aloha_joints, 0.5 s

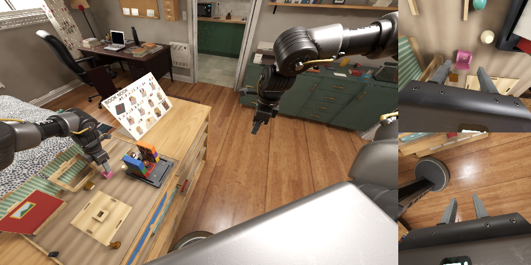R joints 131 52 -128 127 -72 17 -70, 420 -360 321, 0 0 -100, 76 -65 0, 37. L joints 89 20 -127 61 -66 16 -95, 595 328 90, -12 13 -98, -75 -66 0, 62. Torso joints 915. Base. Head -18 48. Camera 125 -25 719, 63 -21 -74, -31 -95 0
[1.553, 0.355, -2.218, 1.061, -1.157, 0.277, -1.665, 0.56, 2.291, 0.900, -2.241, 2.216, -1.253, 0.292, -1.221, 0.33, 0.915, 0.000, 0.000, 0.000, -0.319, 0.839]

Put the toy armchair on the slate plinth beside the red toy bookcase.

[1.465, 0.331, -2.192, 0.951, -1.140, 0.256, -1.721, 0.56, 2.293, 0.899, -2.241, 2.215, -1.254, 0.294, -1.221, 0.33, 0.913, 0.000, 0.000, 0.000, -0.318, 0.838]
